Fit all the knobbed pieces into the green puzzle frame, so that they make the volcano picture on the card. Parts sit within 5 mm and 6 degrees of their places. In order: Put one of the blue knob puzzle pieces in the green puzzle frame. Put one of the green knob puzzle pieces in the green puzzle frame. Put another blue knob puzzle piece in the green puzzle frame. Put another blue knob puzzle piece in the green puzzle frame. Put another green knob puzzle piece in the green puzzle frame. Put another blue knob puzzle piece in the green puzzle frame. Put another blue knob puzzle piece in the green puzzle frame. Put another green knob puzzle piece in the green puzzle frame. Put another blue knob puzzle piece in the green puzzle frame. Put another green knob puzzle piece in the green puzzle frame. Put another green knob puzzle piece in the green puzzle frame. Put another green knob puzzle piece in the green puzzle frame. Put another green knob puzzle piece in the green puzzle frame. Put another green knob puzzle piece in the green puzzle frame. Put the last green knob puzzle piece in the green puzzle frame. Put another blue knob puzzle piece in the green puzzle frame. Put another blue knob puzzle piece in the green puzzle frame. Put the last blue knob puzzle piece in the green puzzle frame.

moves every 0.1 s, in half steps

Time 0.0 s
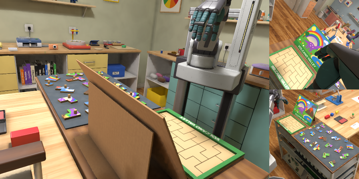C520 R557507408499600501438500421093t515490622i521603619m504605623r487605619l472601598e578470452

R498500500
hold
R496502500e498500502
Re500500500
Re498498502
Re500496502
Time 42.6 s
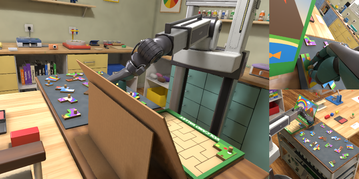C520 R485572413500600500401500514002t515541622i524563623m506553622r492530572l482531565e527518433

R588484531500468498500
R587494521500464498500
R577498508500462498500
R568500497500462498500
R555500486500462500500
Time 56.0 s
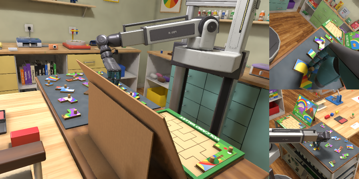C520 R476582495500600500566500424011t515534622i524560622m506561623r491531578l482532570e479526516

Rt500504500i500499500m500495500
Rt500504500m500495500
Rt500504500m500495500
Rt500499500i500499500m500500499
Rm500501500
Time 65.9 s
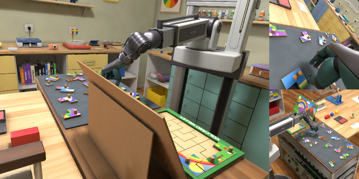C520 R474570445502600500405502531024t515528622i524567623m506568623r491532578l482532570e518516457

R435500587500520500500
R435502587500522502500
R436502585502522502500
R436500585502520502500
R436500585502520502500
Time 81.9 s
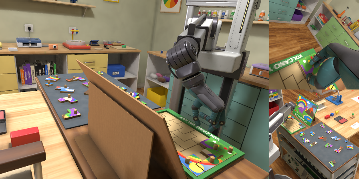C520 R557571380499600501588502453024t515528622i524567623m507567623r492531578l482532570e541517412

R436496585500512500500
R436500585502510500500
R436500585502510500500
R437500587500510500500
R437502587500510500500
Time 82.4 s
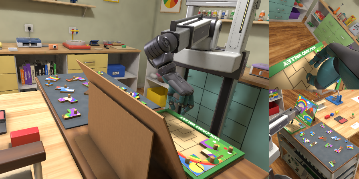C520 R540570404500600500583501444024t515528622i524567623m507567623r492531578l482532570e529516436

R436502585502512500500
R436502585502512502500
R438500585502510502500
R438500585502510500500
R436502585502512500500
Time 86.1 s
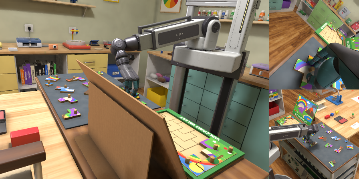C520 R499582464500600500565500424024t515528622i524567623m507567623r492531578l482532570e500526492

Rt500504500i500494499m500494499
Rt500505500i500494499m500494500
Rt500505500i500496499m500495500
Rt500504500m500496500
Rt500504500m500495500
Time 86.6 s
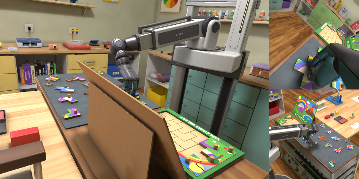C520 R499582464500600500565500424010t515534622i524559622m507559623r492531578l482532570e500526492

Rt500504500m500495500
Rt500504500i500501500m500495500
Rt499500500m499500500
Rt500504499i500504501m499498499r500500499
Rt500505498i500503501m500497498r500499497l501499498
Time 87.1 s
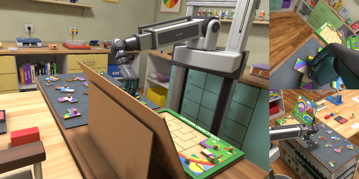C520 R499582464500600500565500424006t515537622i524562622m506556623r492531578l482532570e500526492

Rr500499496l501499497
R498490500i500499500r500499496l501499496
R498474500r500499496
R499460490500504500500l501500498
R499452472500512500500m500499500r500500497
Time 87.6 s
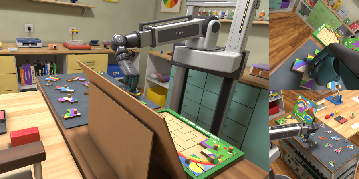C520 R499577464500600500564500423003t515540621i524563623m506553622r492530573l483531565e501522492

R499456450500520500500
R501470430500530500500r500500498
R506484421500536498500
R510494421500538498500
R514500422500538500500
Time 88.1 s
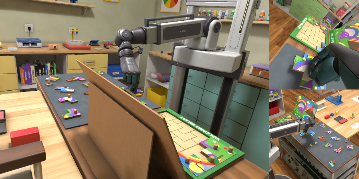C520 R500570444501600501538501407003t515540621i524563623m506553622r492530572l483531564e506516482

R520502424500538500500
R524500425498538500500i499498500
R529500429498538500500
R533500430498538500500t501502500
R535502432498538502500
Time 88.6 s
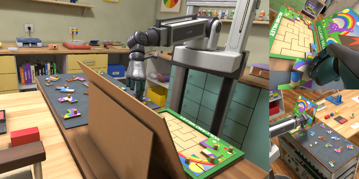C520 R507570425501600501504501400003t515540621i523562623m506552622r492530572l483531564e519515469

R537502434498538502500
R542500435500538500500t500503499m500499500
R544500437500536500500
R544500437498536500500
R546500437498538500500
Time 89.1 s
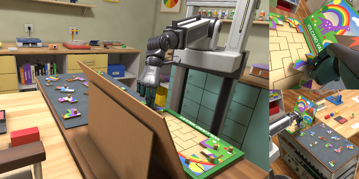C520 R519570408501600501470501405002t515540621i523562623m506552622r492530572l483531564e536515456

R546500439498538500500i500498499
R546500439500536500500
R548500439500536500500
R548502439500538498500
R546502441498538498500
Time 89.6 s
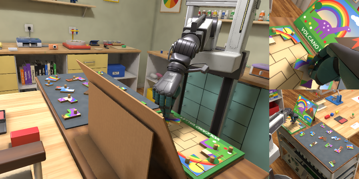C520 R532570391502600501439502421002t515540621i524563622m506552622r492530572l483531564e553515440

R544500439498538500500
R546500439500538500500
R544500437500538498500
R542502437500536498500
R536508440500534500500
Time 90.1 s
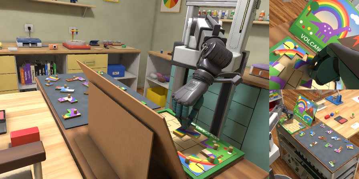C520 R543570374502600500416502446002t515540621i524563622m506552622r492530572l483531564e568516419

R531514447500530500500
R522520460500524500500
R513522474500514498500
R505518487500506498500
R500510496
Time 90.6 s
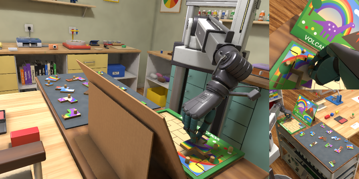C520 R548575366502600500408502460002t515540621i524563622m506552622r492530572l483531564e575520406

R498502500
hold
hold
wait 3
R496498500500502500500
hold
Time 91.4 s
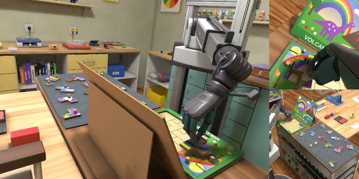C520 R548575366502600500408502460002t515540621i524563622m506552622r492530572l483531564e575520406

hold
hold
R499506506497504494500
R499512508497506488500
R499518506
R498520502500502496500
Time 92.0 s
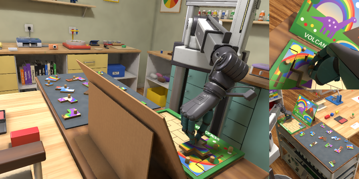C520 R548577367507600498407506463002t515540621i524563622m506552622r492530572l483531564e573522407

R498518500
R498516500
R500510498
R501506494t501503499i500498500m500499500
R502504496
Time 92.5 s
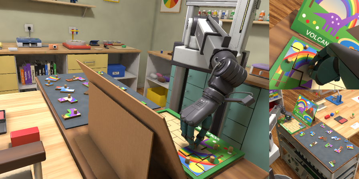C520 R548581367508600498407506463002t515540621i524563622m506552622r492530572l483531564e573525406

R500504498
hold
R498502500
hold
hold
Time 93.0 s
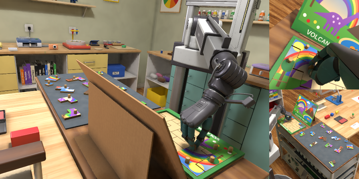C520 R548582367508600498407506463002t515540621i524563623m506551622r492530572l483531564e573525406

hold
Rt500501500i500499500r500500499
Rt500499500i500501500m500501500r500500501
Rr499500500
Rt500499500i500501500m500502500r500500499
Rt500499500i500502500m500502500r500500499
Rt500497500i500503500m500504500
Rt500492500i500507500m500511500r500500501l500500502
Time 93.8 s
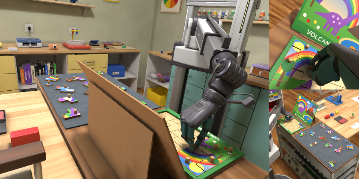C520 R548582367508600498407506463006t515538621i524565623m506554622r492530572l483531564e573525406

Rt500491500i500507500m500517500r500501503
Rt500493500l500500502
Rt500496500i500501500m500505501r499501503l500501502
Ri500499500m500499501r499501503l500501502
R498496500i499498500l500501502
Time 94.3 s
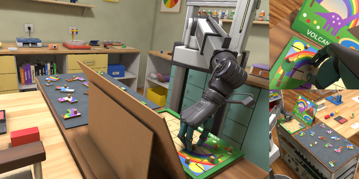C520 R548582367508600498407506463026t515529621i524571623m506569623r491531577l482532567e573525406

R498482500i500497500m500498500l500501503
R494466503i500497500
R476456519i500497500
R456454539500500502500
R434466557l500500501
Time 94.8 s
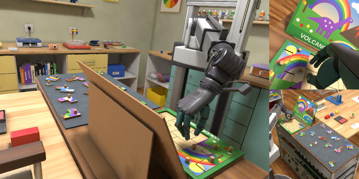C520 R544573371507600498407506463023t515529621i524567623m506567623r491532578l482532570e570518410

R420482567
R415492571
R415496571500502502500
R415500573
R415500573
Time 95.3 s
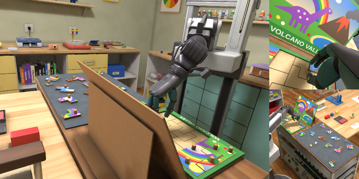C520 R522570390506600498407505464023t515529621i524567623m506567623r491532579l482532570e553516428

R415500573502500502500
R415500573
R415502571500500502500
R415502571
R415500571
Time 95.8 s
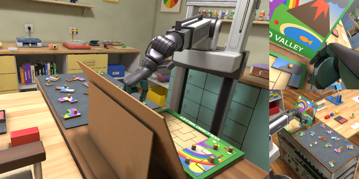C520 R500571410506600498407505463023t515529621i524567623m506567623r491532579l482532570e536516445

R415500573502500502500
R415500573502500504500
R415500571
R415500571
R415500573500502502500
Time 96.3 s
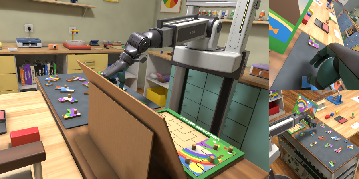C520 R478570430505600499407504463023t515529621i524567623m506567623r491532579l482532570e518516461

R415500573
R415500573
R415500571502500504500
R415500571
R415502571
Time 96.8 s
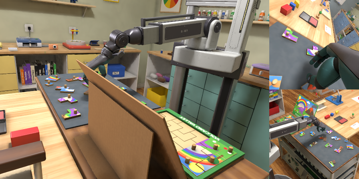C520 R456570450503600499407503463023t515529621i524567623m506567623r491532579l482532570e500516476

R415502571
R415500571
R415500573
R415500573500500504500
R417500571
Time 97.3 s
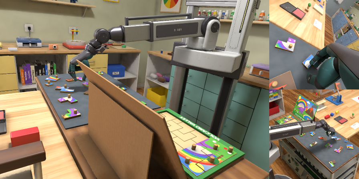C520 R433571470503600499407502463023t515529621i524567623m506567623r491532579l482532570e480516492

R417500571
R417500571502502502500
R417498571
R417500571
R417502569500500502500
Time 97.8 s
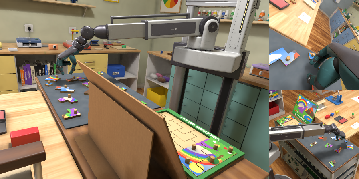C520 R411570489502600500407502464023t515529621i524567623m506567623r491532579l482532570e459517507

R417504569500500504500
R426512562
R439520553
R459522534
R478520518
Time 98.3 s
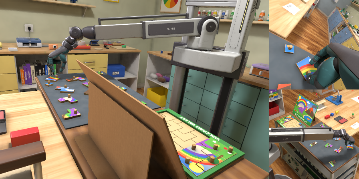C520 R394574505501600499407500464023t515529621i524567623m506567623r491532579l482532570e443520520

R491512507
hold
hold
hold
hold
R502502498
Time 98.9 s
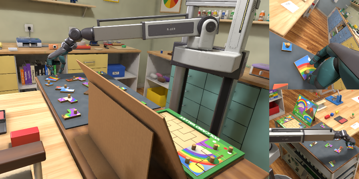C520 R392576506500600500407500464023t515529621i524567623m506567623r491532579l482532570e442522521

hold
R502500496
hold
hold
R500500500
R500504500
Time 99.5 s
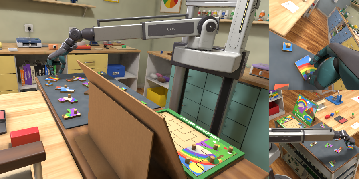C520 R393576505500600500407500464023t515529621i524567623m506567623r491532579l482532570e442522521

R502512502
R502520502
R500524500
R500522500
R500514498
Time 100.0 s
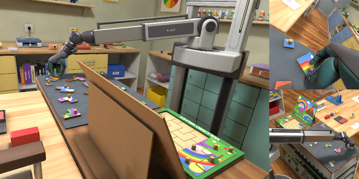C520 R393580506500600500407500464023t515529621i524567623m506567623r491532579l482532570e442526521

R500508498
hold
hold
hold
Rt500502500i500497500m500497500
Rt500504500i500496500m500495500
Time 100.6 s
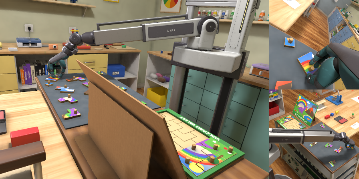C520 R393582506500600500407500464021t515529621i524565623m506565623r491532579l482532570e442527521

Ri500495500
Rt500503500i500495499m500495500
R500500498t500503500i500496499m500495500
Rt500503500m500495500
Rt500503500m500495500
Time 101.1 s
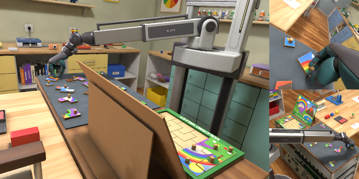C520 R393582506500600500407500464009t515535622i524559622m506558623r491532579l482532570e442527521

Rt500503500m500495500
Rt500503500m500495500
Rt500499501m500499500
Rt500499500
Rt500504499i500503501m500498499r500499498l501500500
